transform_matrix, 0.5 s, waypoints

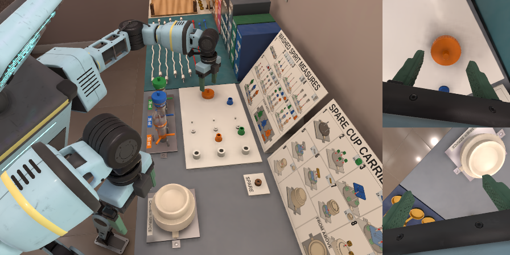R 496 -22 237, 0 0 -100, 0 100 0, 110. L 394 660 61, -1 0 -100, 32 95 0, 69. Base. Camera 737 -219 755, -31 63 -71, 91 41 -4
right matrix: -1.000 0.000 0.001 0.496 0.000 1.000 0.000 -0.022 -0.001 0.000 -1.000 0.237; gripper: 0.110
left matrix: -0.949 0.315 -0.008 0.394 0.315 0.949 -0.001 0.660 0.007 -0.003 -1.000 0.061; gripper: 0.069
base: 0.000 0.000 0.000

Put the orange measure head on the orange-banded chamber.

right matrix: -1.000 0.000 0.001 0.497 0.000 1.000 0.000 -0.022 -0.001 0.000 -1.000 0.237
left matrix: -0.948 0.318 -0.009 0.393 0.318 0.948 -0.001 0.658 0.008 -0.004 -1.000 0.015
